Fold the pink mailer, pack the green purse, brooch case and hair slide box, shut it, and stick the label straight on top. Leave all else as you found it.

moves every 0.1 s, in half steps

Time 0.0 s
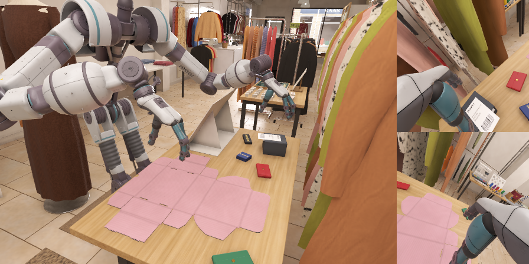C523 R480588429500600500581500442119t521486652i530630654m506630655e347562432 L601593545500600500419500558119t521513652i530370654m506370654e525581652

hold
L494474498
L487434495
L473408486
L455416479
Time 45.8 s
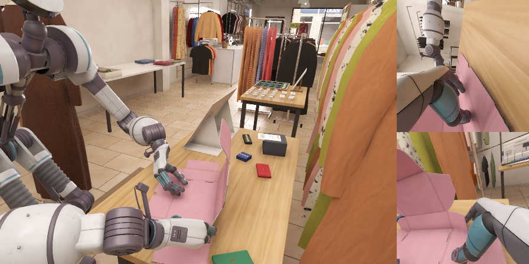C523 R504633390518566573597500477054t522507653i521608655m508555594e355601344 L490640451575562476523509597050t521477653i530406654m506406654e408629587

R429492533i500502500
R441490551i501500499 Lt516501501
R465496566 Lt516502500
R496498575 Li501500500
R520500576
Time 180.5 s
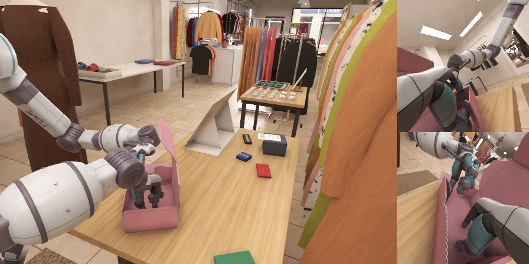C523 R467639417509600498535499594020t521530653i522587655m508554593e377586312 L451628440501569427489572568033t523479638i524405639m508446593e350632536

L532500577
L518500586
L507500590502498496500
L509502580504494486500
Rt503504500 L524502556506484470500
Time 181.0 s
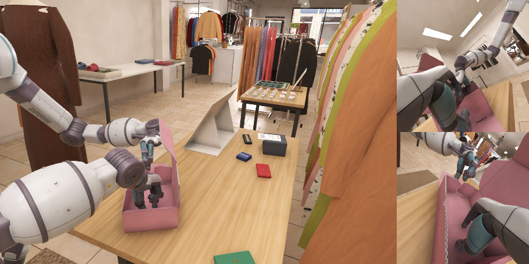C523 R467639417509600497535500594020t521530653i522586655m508554593e377586312 L455628459504569428490572568033t524479638i524405639m508446593e349628545

L540502528509476454500
Rt504504499i500497500 L548504514512472446500
L547504503511474448500e470520485
L537506479507480464500
L531506452505488478500
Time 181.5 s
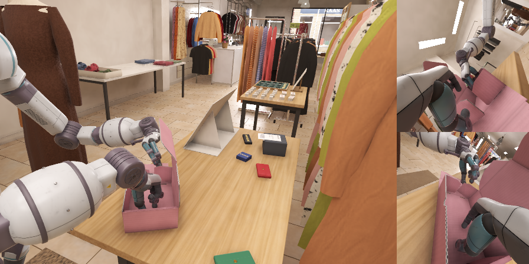C523 R467639417509600497535499594019t521530653i522586655m508554593e377586312 L467628464546564438505568574033t524479638i524405639m508446593e342632542

Rt503503500i500498500 L523508431
L521506424
Rt503502500 L524504430
L530502439t499500500
Rt503501500i500499500 L540502452
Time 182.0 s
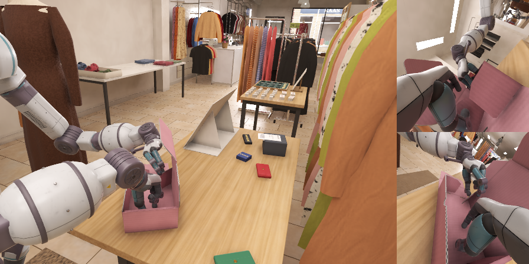C523 R467639417509600498535499594019t522531653i522586655m508554593e377586312 L473628448549563440506566575033t524479638i524405639m508446593e348634532

L544502464
L529504482
hold
R496526498t502500501
Ri500499500 L495502507
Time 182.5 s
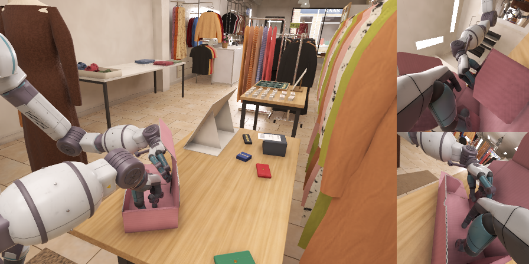C523 R467639417509600498535499594019t522531653i522586655m508554593e377586312 L478628443549563440506566575033t524479638i524405639m508446593e353633528

Ri500500499 L474502521
Rt502499501i500500499 L452502541
Ri500500499 L450500561
R498526499t502498501i500500501 L461500577
Rt503497501i500501501 L473500589500502504500
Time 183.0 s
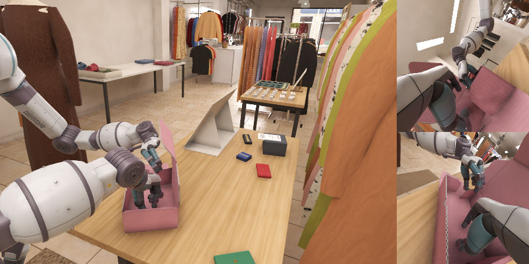C523 R466639417509600496535500594018t521532653i523586654m508554593e377586312 L469628452550563440506566575033t523479638i524405639m508446593e343635537

L477502590505504513500
Rt503497500 L476500581514506532500
Rt503496500 L478500571521508548500
Ri499503501 L479500565525510559500e550422587
L483502565528506556500
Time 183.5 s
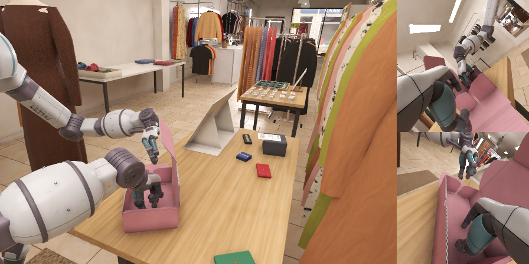C523 R467639417509600497535500594019t521530653i523585654m508554593e377586312 L461628473531578446494558581033t523479638i524405639m508446593e345623555

Rt503496501i499504501 L495496574540492539500
Ri499505501 L504502578550476521500
L511524581558466507500
Ri499506501 L513544571554468501500
L512534542533482499500
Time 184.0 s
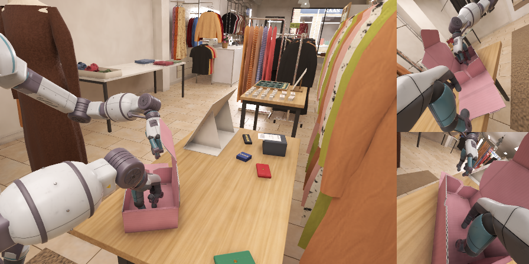C523 R467639417509600498535499594018t521530653i523585654m508554593e377586312 L460633496515598489466516593033t523479638i524405639m508446593e348607572

Rt503495501i499507501 L507514514513494499500
hold
Rt503495502
Rt503494502i498508501 L503504499
L498522495
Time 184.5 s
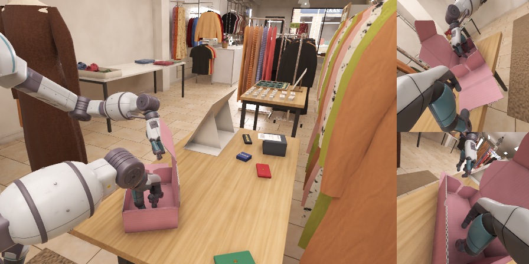C523 R467639417509600497535499594019t521531653i522586655m508554593e377586312 L461634498515599495463511592033t523479638i524405639m508446593e348606573

L492544488500498500500
Rt503493501i498507501 L491556485
L498550490
Rt503492501 L502534496
L503518499
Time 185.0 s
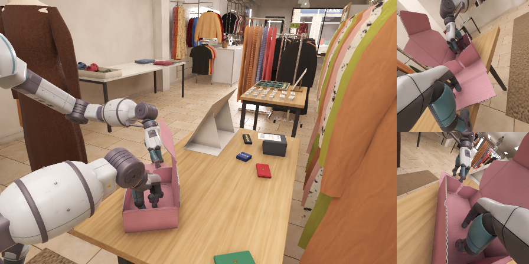C523 R467639417509600497535499594019t521531653i522586655m508554593e377586312 L459644496516599495462511592033t523478637i524405639m508446593e345610572

Lt501501501
hold
Rt504491501i499508501
L503508497
L505508489
L506508481
L508508477
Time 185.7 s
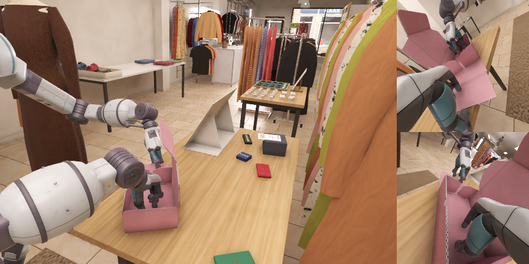C523 R466639417509600497535499594022t523528653i522587655m508554593e377586312 L459644494515599496462510592033t523479637i524405639m508446593e346610571

Rt502494502 L507508479t501501502
L505508483
L504508485
Rt501495501 L504510486497500501500
Ri499504500 L504512491496500505500t502497500
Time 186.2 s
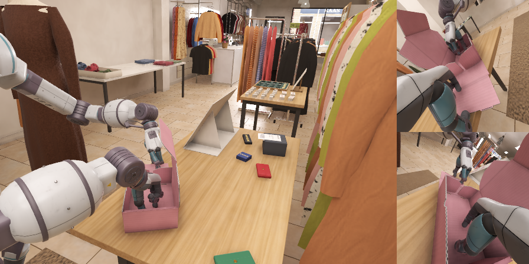C523 R466639417509600497535500594024t522527654i522590655m508554593e377586312 L460643492515599496462510592037t522482639i524405639m508446593e348611569

Rt501496500i499503500 L508512492491502516500
Ri499502500 L509510493486504529500t503495499
Rt501497500 L511508494482504536500t503495499
Ri500501500 L509508493482504536500
Rt501498500i499500500 L510508491483504534500t503494498
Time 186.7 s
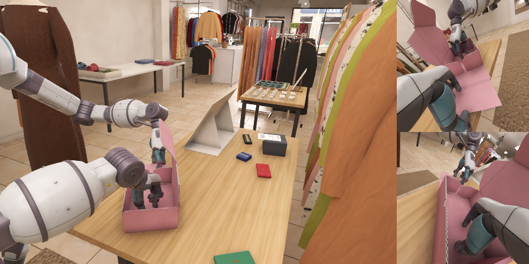C523 R466639417509600497535500594025t522526654i522590655m508554593e377586312 L460643492493599487463510592036t523481639i524405639m508446593e356609565

Rt501499500 L507506490487510531500
Rt501500500i500499500 L503506488491522520500
L497506488496532509500t502494498
Rt501502500 L495504487498538504500
Ri500499500 L493504486499540502500t500494498
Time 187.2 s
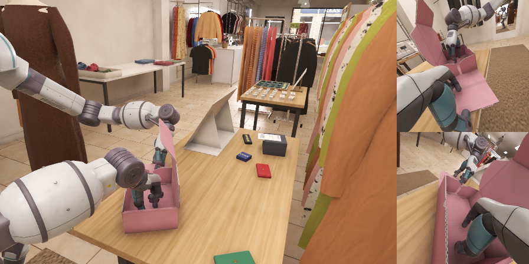C523 R467639417509600497535500594026t522525653i522589655m508554593e377586312 L459643491475596485481510598034t525480638i524405639m508446593e367607558

Rt500503500i500498500 L495504487497540501500t500494498
Rt500504500 L493504486497540501500
Rt500505500 L493502486500542500500t499493498
Ri500497500 L493502486500540500500t498493498
Rt500506500 L497500488496530498500t497493498
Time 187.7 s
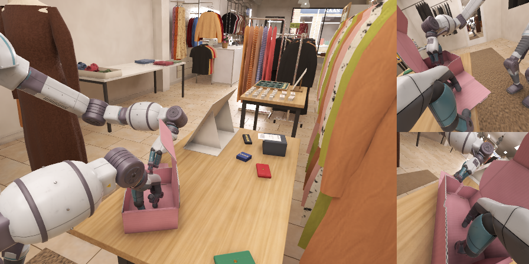C523 R467639417509600497536500593025t522525654i522589655m508554593e377586312 L456644491472596494515510598035t527480638i524405639m508446593e376604552

Rt500507500i500497500 L500496489493514495500
Ri500497500 L503492493489494489500t495492497
Rt501508499 L504488495486478483500
Rt501509499 L506486496484470482500t494492497
Ri500497500 L506480496484470482500t494492497
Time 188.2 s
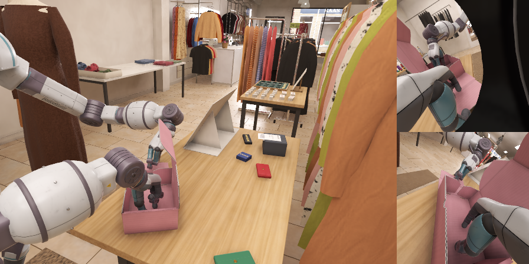C523 R467639417509600497536500593023t521527654i522587655m508554593e377586312 L457641490483597485510517598034t525479638i524405639m508446593e369606557

Rt501509499 L505466493486476483500
L504452491487484486500t496493498
Ri500499500 L504446486489492491500
Rt502505499i500499500 L502446479488498497500
L502442470489500500500t499496500
